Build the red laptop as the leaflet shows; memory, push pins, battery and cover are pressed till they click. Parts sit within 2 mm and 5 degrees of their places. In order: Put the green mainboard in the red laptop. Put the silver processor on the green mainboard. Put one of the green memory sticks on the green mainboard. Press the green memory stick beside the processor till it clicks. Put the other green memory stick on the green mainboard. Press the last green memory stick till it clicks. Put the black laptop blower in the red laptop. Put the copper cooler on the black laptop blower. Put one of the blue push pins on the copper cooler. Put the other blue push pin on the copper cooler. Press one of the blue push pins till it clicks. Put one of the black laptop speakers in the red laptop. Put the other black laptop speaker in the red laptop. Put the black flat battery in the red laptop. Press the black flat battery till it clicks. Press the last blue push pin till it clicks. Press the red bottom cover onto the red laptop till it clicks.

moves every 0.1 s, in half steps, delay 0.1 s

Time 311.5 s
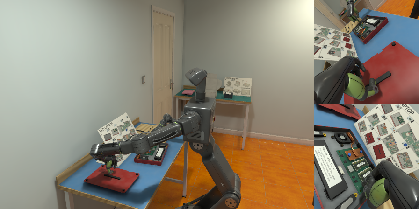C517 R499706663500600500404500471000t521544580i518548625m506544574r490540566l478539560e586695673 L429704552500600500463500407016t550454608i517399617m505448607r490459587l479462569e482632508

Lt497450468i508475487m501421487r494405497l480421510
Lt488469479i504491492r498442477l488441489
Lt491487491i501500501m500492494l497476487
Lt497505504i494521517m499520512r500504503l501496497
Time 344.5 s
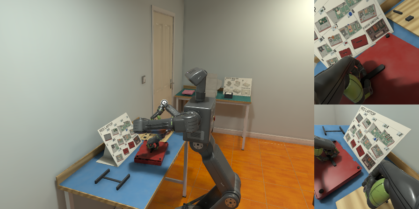C517 R499685695512593464405500470000t521544580i517547624m506544574r490540566l478539560e572681696 L492711636500600504597502474002t519464606i518439607m506455562r490457556l478458551e476634570

L502498498500504498500
L502496498500502498500
L502496498500502498500
hold
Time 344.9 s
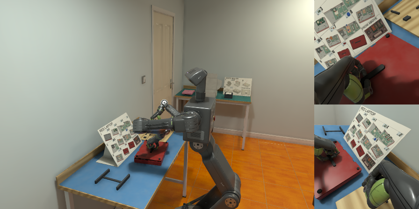C517 R499685695512593464405500470000t521544580i517547624m506544574r490540566l478539560e572681696 L492711636501600504596500472002t519464606i518439607m506455562r490457556l478458551e475633570

hold
hold
L499500496
hold
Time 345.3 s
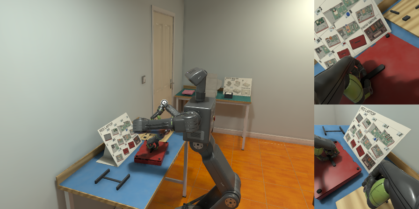C517 R499685695512593464405500470000t521544580i517547624m506544574r490540566l478539560e572681696 L492711636501600504596500472002t519464606i518439607m506455562r490457556l478458551e475633570

L501500496e501514494
L501500496e500520488
L501502496e500520488
L500502498
